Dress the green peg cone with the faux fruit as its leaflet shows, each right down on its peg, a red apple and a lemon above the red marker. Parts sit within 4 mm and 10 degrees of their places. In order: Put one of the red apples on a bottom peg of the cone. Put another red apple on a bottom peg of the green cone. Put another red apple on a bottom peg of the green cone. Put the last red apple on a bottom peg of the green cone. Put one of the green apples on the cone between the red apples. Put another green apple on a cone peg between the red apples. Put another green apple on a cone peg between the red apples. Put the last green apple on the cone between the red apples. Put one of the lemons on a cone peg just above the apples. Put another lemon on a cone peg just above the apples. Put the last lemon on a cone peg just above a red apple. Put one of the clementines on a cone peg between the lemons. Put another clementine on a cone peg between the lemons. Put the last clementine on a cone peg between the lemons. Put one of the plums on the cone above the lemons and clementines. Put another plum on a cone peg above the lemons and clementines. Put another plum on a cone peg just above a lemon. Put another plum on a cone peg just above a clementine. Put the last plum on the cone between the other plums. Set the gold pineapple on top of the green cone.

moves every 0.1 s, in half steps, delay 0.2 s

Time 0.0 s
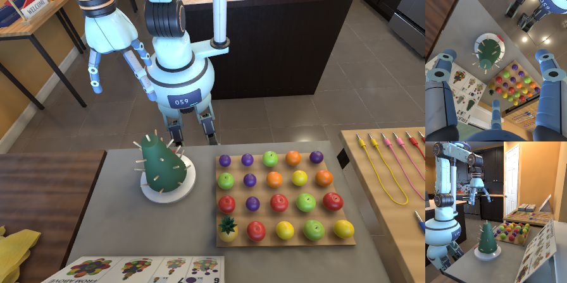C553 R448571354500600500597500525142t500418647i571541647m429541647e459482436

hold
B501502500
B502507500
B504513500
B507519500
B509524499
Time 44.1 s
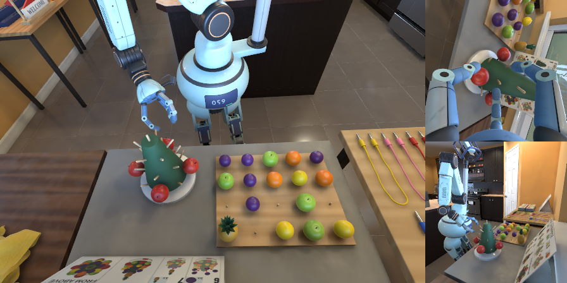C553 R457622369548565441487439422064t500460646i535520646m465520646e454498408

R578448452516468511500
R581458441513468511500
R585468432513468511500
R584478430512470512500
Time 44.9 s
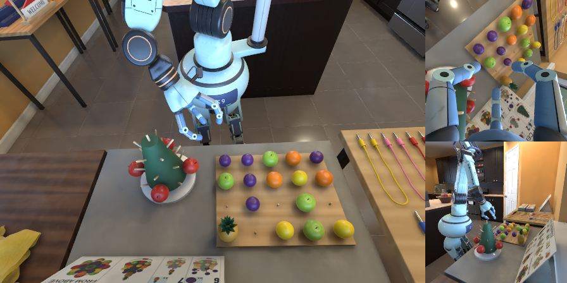C553 R493608344550585481536460415064t500460646i535520646m465520646e488489406

R584514423502484511500
R585520424502486511500
R584524427500488512500
R584528427499488510500
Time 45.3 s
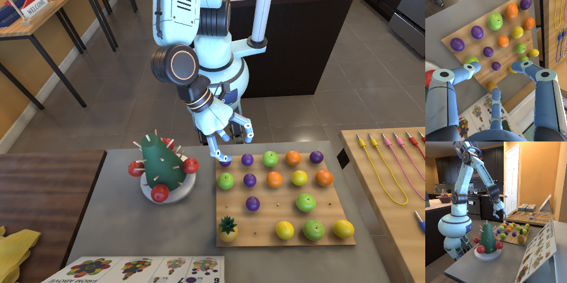C553 R512611328544589490549467420064t500460646i535520646m465520646e494494395

R583534428497490511500
R583538428497492511500
R581540429496492509500
R578544431494492509500
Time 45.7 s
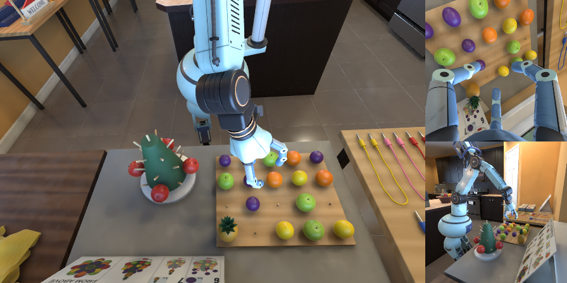C553 R530617313536593493559472424064t500460646i535520646m465520646e503503383

R576550432492494510500
R575552435492496510500
R569558441494496509500
R559562450494496509500
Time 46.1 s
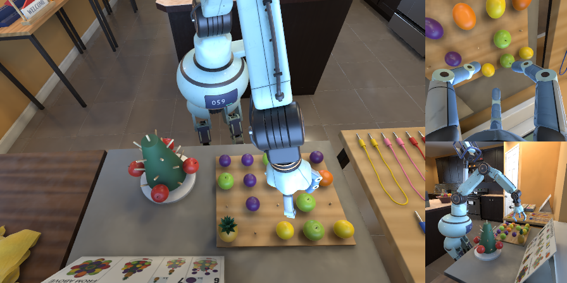C553 R547627298529595490565473429064t500460646i535520646m465520646e513516372

R540556466
R523546484497500502500
R507530493
hold
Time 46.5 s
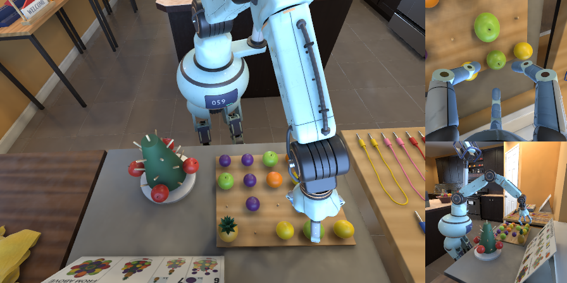C553 R557638290524596488567474431064t500460646i535520646m465520646e520528365

hold
hold
R504520500
R511540498
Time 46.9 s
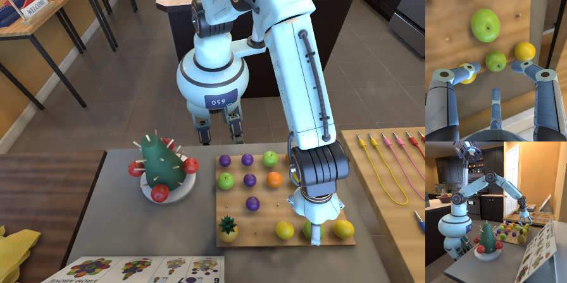C553 R557639290524596487567474431064t500460646i535520646m465520646e520528365

R514550496
R513550494
R510542496
R505528497
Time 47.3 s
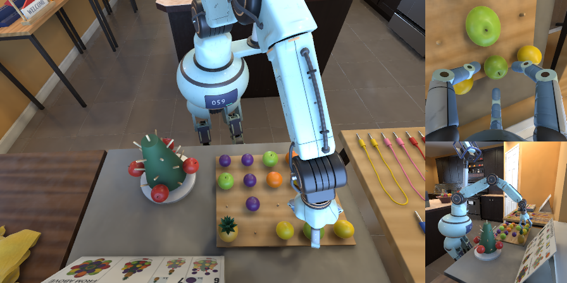C553 R559648289524596488567474431064t500460646i535520646m465520646e522533362

R503512498
hold
R500500500
hold
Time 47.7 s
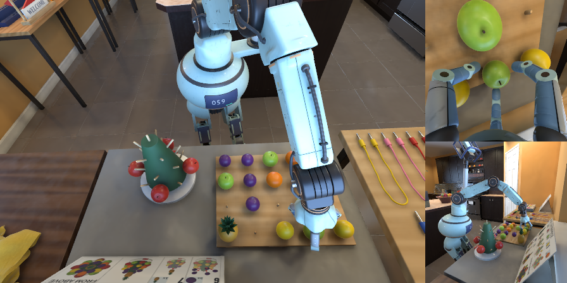C553 R560653288524596487567474431064t500460646i535520646m465520646e523538360

Rt500505500i495497500m505497500
Rt500502500i497498500m503498500
Rt500511497i486492496m514492496
Rt500504500i496498500m504498500
Rt500503501i497499501m503498501
Rt500503500i494497499m506497499
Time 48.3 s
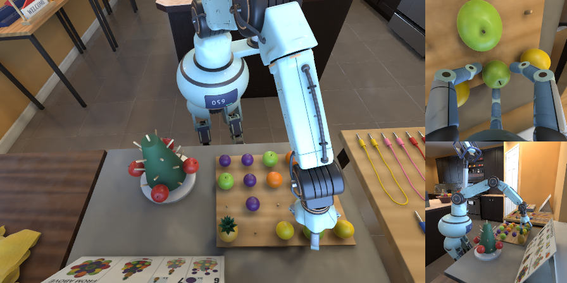C553 R560653288524596487567474431048t500467645i527515645m472516645e523538360

Rt500514495i480489492m520488492
Rt500524490i470483483m530482483
R500498500t500522491i472484485m528484485
R498478501t500520492i474486486m527485486
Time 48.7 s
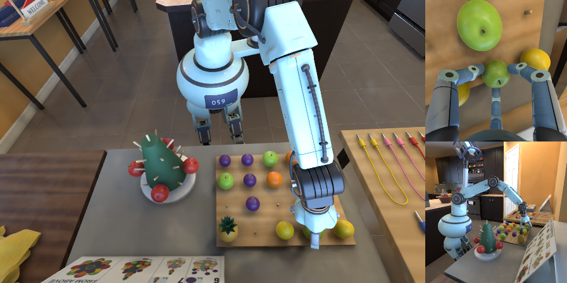C553 R560653288525596487567474431045t500469645i526515646m473515646e523538360

R496456500t500518493i475487488m525486488
R482442504504504500500t500517494i476487489m524487489
R463438509509508499500t500516494i477488489m523487489
R439436512513512499500i478488489m522488490
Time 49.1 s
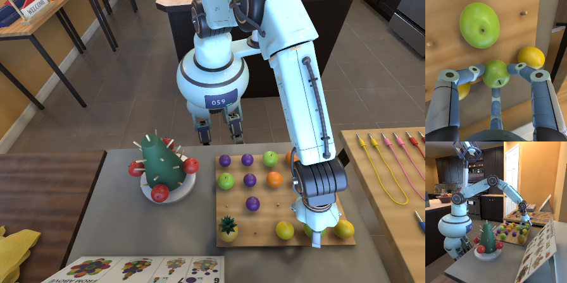C553 R560647289524596487567474430044t500470645i526514646m473515646e521533363

R423436516518516498500t500515494i478489490
R412442517520518497500
R404446516521518496500
R403454515521518496500
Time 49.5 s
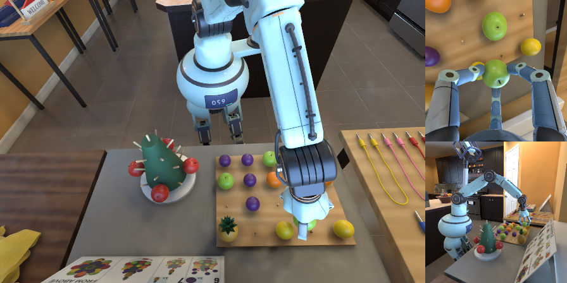C553 R545633292525597495559481421045t500469645i526514646m473515646e512523366

R400460512521518499500
R398464509519518500500
R395470508520518497500
R393474509518518496500
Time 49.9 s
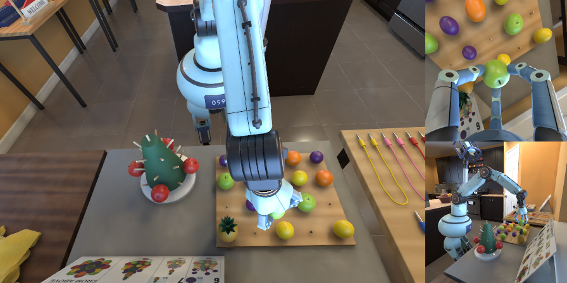C553 R524623295527596506547492412045t500469645i526514646m473515646e501519367

R391480510517518497500
R391486510517518497500
R391492510518518496500
R392496512516520495500
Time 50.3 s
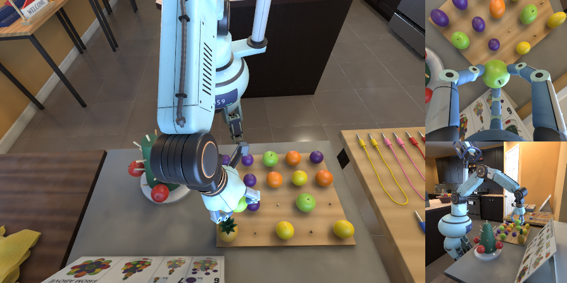C553 R500617298531594514534503406045t500469645i526514646m473515646e489521366

R392500515516520495500
R393504516516518495500
R394510515516518495500
R393518516515518493500
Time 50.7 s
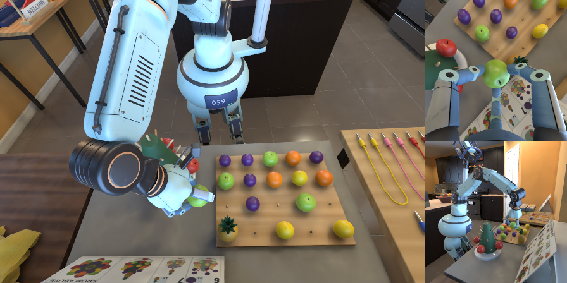C553 R477616301538590520520513403045t500469645i526514646m473515646e475527364

R394524518514516492500
R399530522512516493500
R400538524512516493500
R406546527511514491500
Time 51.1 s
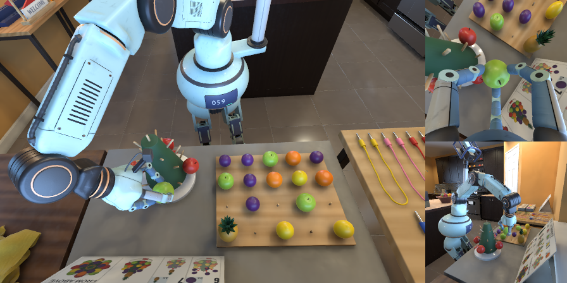C553 R453620305546586524508523403045t500469645i526514646m473515646e460540363

R410554529510512489500
R425552532506510491500
R443548533505508492500
R469538526504506495500
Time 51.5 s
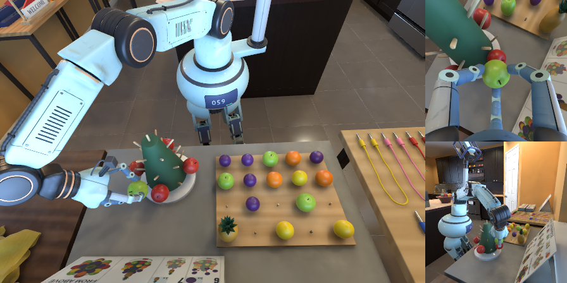C553 R433630311554580526500531405045t500469645i526514646m473515646e446559364

R491530520
R500516512
R502504503500500500500
hold
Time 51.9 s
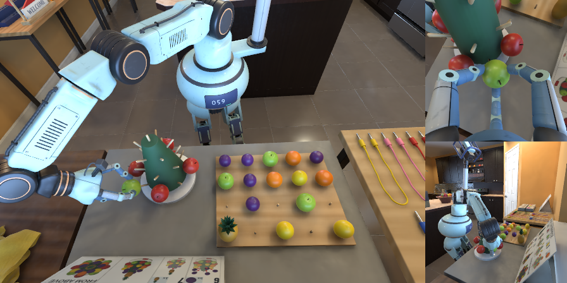C553 R427638316558578526498533406045t500469645i526514646m473515646e442563366

hold
R500500500i477490489
R503504501
R505508501
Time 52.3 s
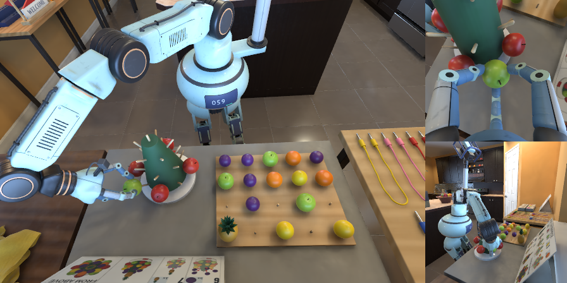C553 R428638317558578526498533406045t500469645i526514646m473515646e442563366

R507508503
R506508506
R506508506
R506508506
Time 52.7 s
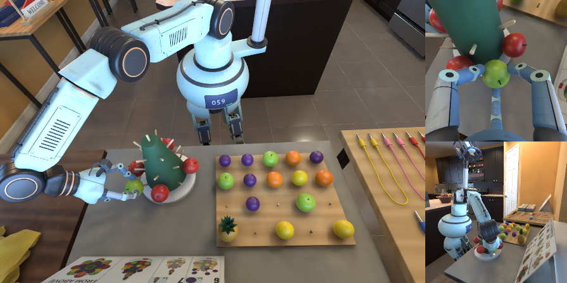C553 R429640317558578526498533406045t500470645i526515646m473515646e443562366

R506508506
R504508507
R504508507
R506508506
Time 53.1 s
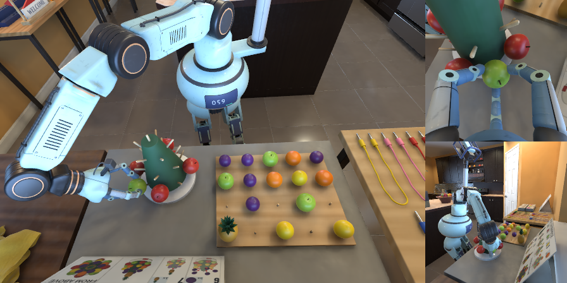C553 R430642319558578526498533406045t500470645i526515645m473515646e443560366

R506508506
R506508506
R505506504
R504504502
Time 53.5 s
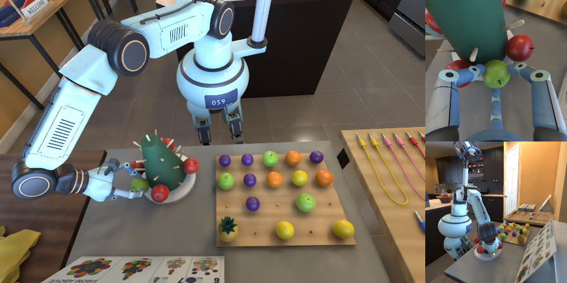C553 R431644320558578526498533406045t500470645i526515645m473515646e444558366

R502504503
Rt500516494i476488489m523487489
hold
R500500500
hold
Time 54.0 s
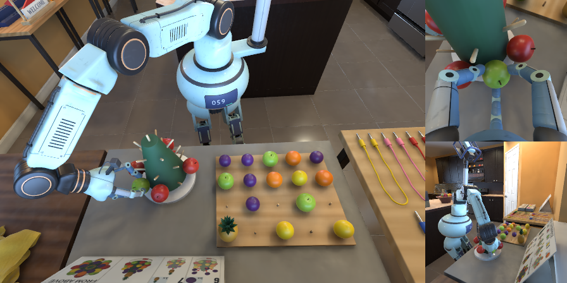C553 R431644320558578525498533406045t500470645i526515645m473516646e444557366

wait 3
Rt500508497i487494495m513493495
Rt500501500i499500500m501500500
Rt500498500i502501500m498501500
Rt500496500i503502500m497502500
Rt500496500i503502500m497501500
Rm498501500
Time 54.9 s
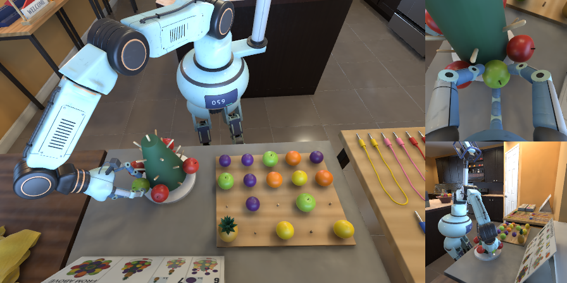C553 R431644320558578526498533406048t500468645i527516646m472517646e444558366

Ri503502500m498501500
Rt500498501i503501501m498501501
R493492497t500497501i503501501
R481476493
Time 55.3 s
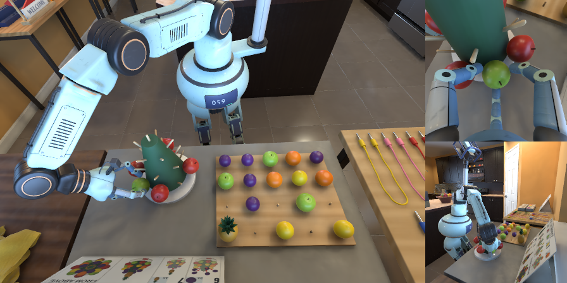C553 R431644320558578526498533406056t500464646i531518646m468518646e444558366

R481466484499500503500i501501500m499501500
R491462473500502507500
R511460460499506514500
R532456450498508520500
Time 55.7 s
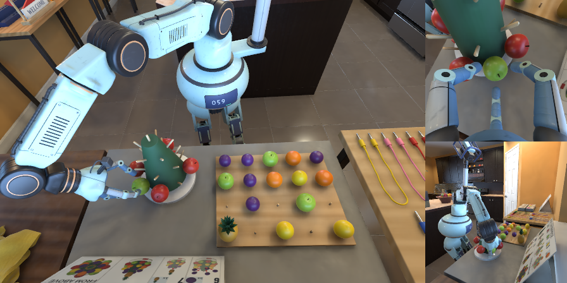C553 R428637317556579525496533406060t500462646i533519647m467519647e443559366

R556452449498510524500
R572458461500510523500
R586466476501510521500
R597476494503510517500
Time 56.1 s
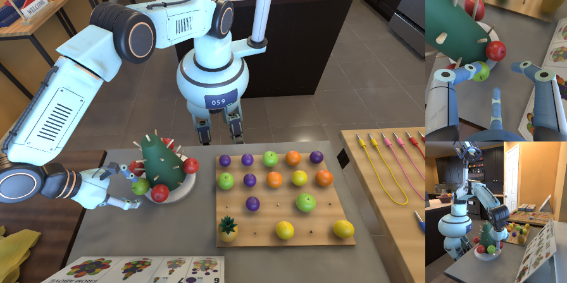C553 R439628306543588521484530406061t500462646i533519647m467519647e455545363

R603486512505510516500
R604498525505508516500
R605506534504508514500
R601512539503508512500
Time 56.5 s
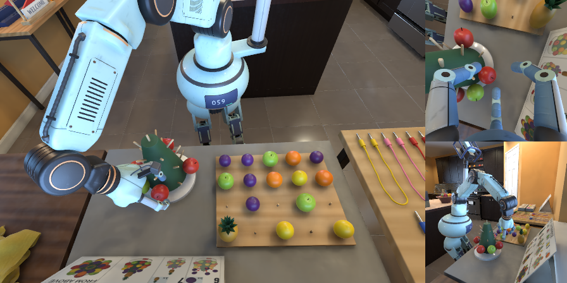C553 R458625307535592521475530408061t500462646i533519647m467519647e466531364

R597518544503506512500
R595526548503506512500
R588532547500508512500
R579538545499508510500
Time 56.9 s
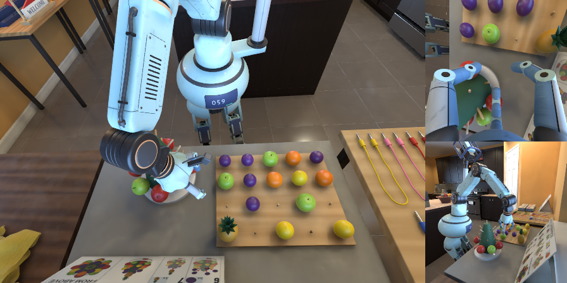C553 R483630317525595521466529411061t500462646i533519647m467519647e484516370

R560540536500504507500
R535540523500502504500
R517530513
R508512505
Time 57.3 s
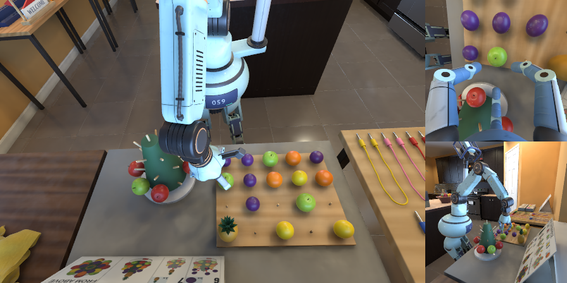C553 R496638325520596520460526412061t500462646i533519647m467519647e492514371

hold
hold
hold
R504520500
R510538501
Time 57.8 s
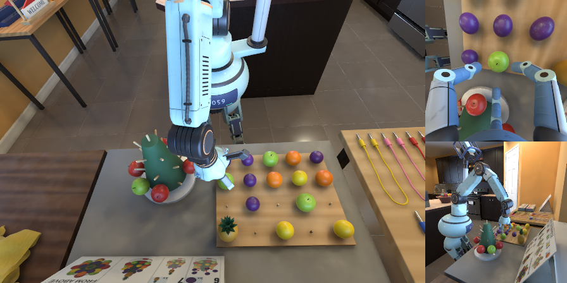C553 R497640326520596520460526412061t500462646i533519647m467519647e492515370

R512548504
R511548507
R509540506
R506528506
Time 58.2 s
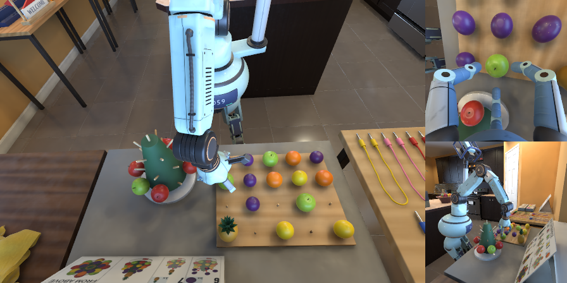C553 R499648327520596520460527412061t500462646i533519647m467519647e493520366

R504514502
hold
hold
hold
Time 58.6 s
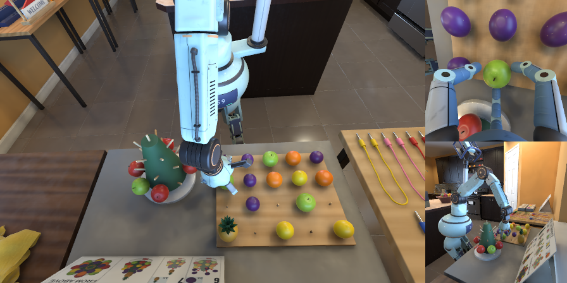C553 R500653327520596520460526412061t500462646i533519647m467519647e494522365

Rt500504500i496497500m504497500
hold
Rt500504500i496497500m504497500
Rt500504500i496498500m504498500
Rt500501500i499500500m501500500
Rt500507498i490494497m510495497
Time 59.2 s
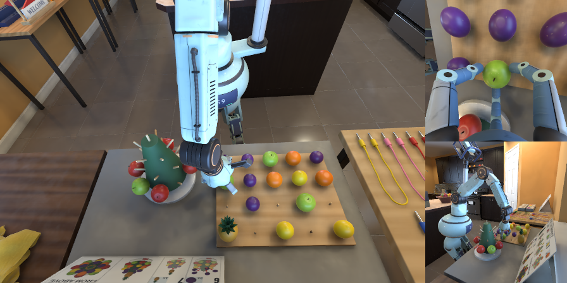C553 R500653327520596520460526412052t500466646i529517647m471517647e494522365

Rt500517494i478487490m522487490
Rt500524490i469482483m530482483
R500486500t500522491i472484485m527484485
R498464501t500520492i475486487m525486487
R495444510499502498500t500519493i477487489m524486489
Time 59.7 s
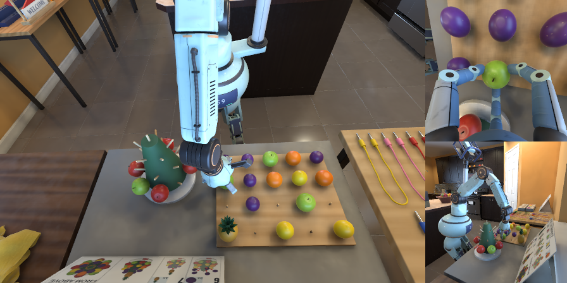C553 R500652327520596520460526412045t500469646i526515646m474515646e494521365

R488432526500506496500t500518493m523487489
R479428546502510492500i478488490m522487490
R469428564503514489500t500517494
R459432572502516485500i479488490
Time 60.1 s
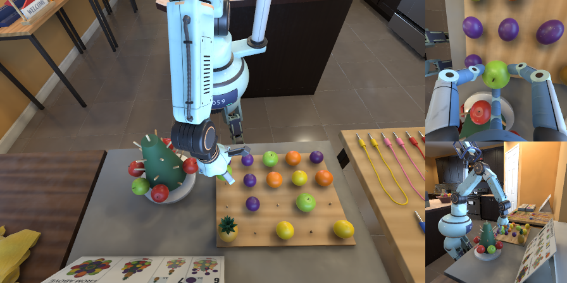C553 R499640331523596518458527413045t500469646i526515646m474515646e493514371

R450436575502516485500m521487490
R442442573501514486500
R434448573500514484500
R425456569497516483500
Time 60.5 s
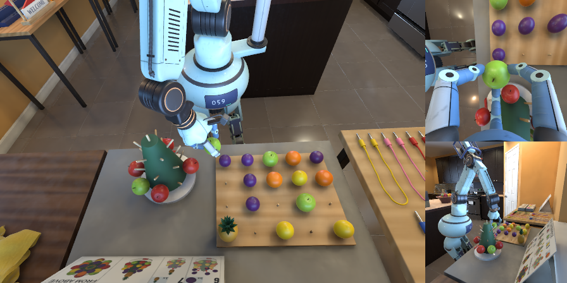C553 R489625347535592515451532419045t500469646i526515646m473515646e487501386

R418464565495516484500
R409472558495516484500
R403484552492518484500
R398498544489518481500
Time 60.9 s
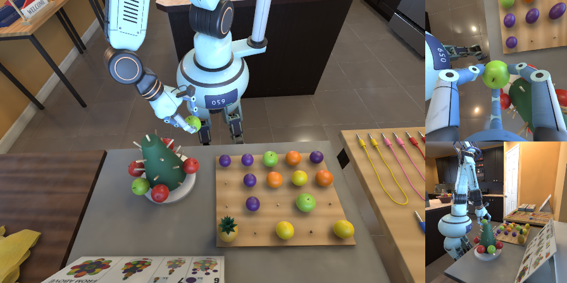C553 R470615363549587505445535424045t500469646i526515646m473515646e476493400

R392510534486516481500
R392524519484516482500i480488491m521488491
R399540503482514483500
R406554487479514480500
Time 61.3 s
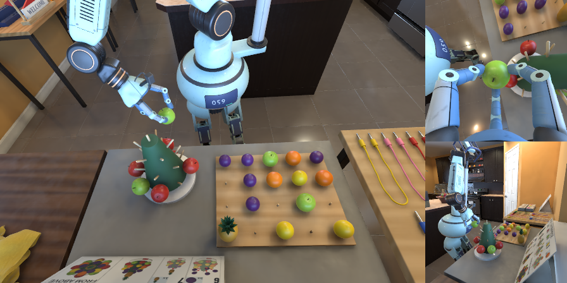C553 R447617370561578488440535428045t500469646i526515646m473515646e457499402

R412562474476512480500
R427566469475510482500
R447566467477508486500
R474558469484506489500
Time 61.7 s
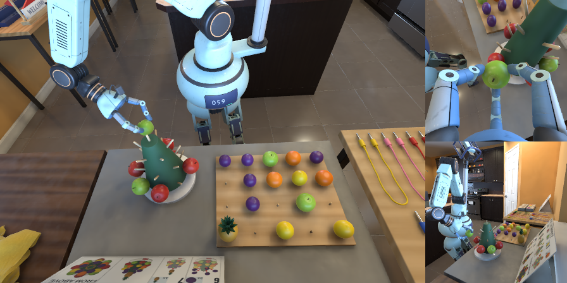C553 R429629365570565470440532427045t500469646i526515646m473515646e434518400

R499544472491502494500
R509530480
R506512491498502501500
hold
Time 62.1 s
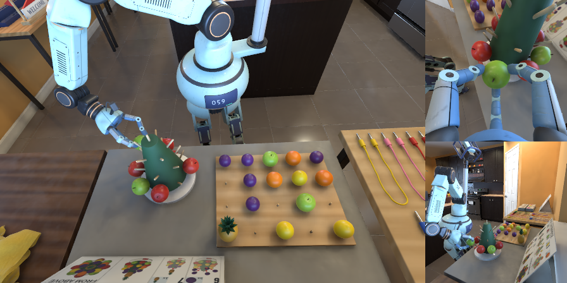C553 R426638359573558464440530426045t500469646i526515646m473515646e427530397

R500500500
hold
R501502497
R501506495
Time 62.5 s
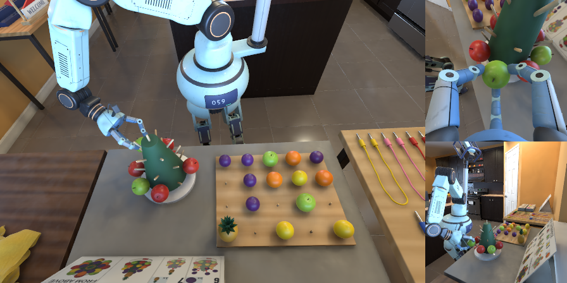C553 R427639359573558463439530426045t500469646i526515646m473515646e427530397

R500508493
R503508493
R506508494
R506508494
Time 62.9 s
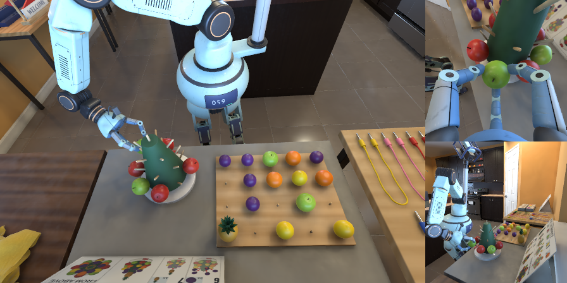C553 R427640358573558463439530426045t500469646i526515646m473515646e427531396

R506506494
R506506494
R506508494
R506508494t500516494i481488491m520487491
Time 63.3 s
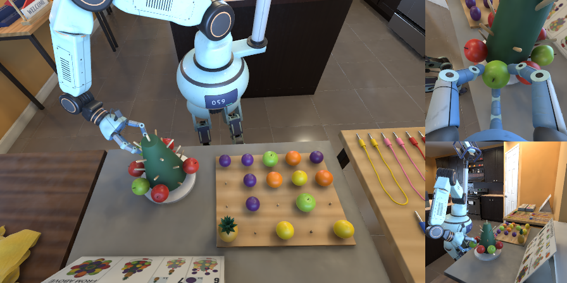C553 R428642356573558463439530426045t500469646i526515646m473515646e427532394

R506508494
R506508494
R504508495
R504508495
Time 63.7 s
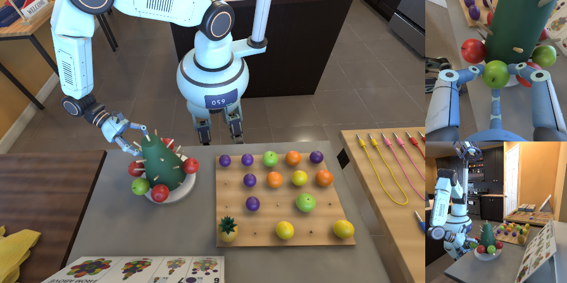C553 R430643355573558463439530426045t500469646i526515646m473515646e427533393

R507508496
hold
R502502499t500518494i480487491m521487490
hold
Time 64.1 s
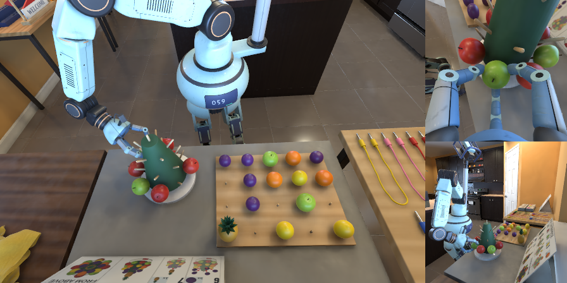C553 R430645354573558463439530426045t500469646i526515646m473515646e427534392

hold
R500500500
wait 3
Rt500514495i484491494m516490493
Rt500505498i495497498m506496498
Rt500499500i501500500m499500500
Rt500497500i503501500m497502500
